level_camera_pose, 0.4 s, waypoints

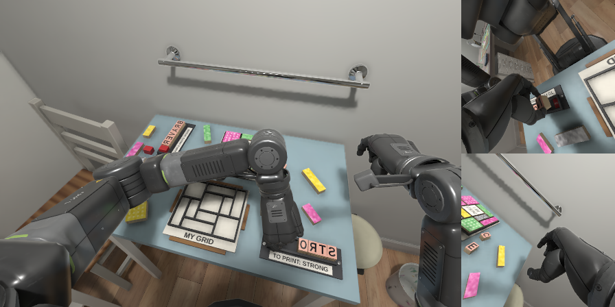R 294 399 311, 6 94 33, 8 -33 94, 34, tips 14 13 124, 15 80 125, 7 44 74, -10 40 66, -21 39 60. L 100 507 199, 28 95 16, 0 -17 99, 13, tips 15 -28 124, 16 -67 125, 6 -45 63, -10 -43 56, -22 -42 51. Base. Camera 589, -1 75 66, 100 2 0
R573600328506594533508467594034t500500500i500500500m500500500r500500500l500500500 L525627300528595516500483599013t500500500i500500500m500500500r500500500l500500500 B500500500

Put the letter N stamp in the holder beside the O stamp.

R573600328507594532508467594033 L535631298533594509524482595000t501485496i501514496
